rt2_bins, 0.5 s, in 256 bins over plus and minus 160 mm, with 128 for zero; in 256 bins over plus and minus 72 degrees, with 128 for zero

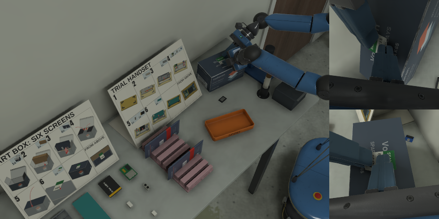R 754 25 130, 45 67 -59, 86 -51 7, 0. L 735 60 125, 54 -35 -76, -64 42 -65, 0. Base. Camera 429 1315 1390, 27 -55 -79, -89 -45 0

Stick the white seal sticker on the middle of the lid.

0 124 120 124 128 128 127 249 128 128 128 128 128 128 254 128 128 128
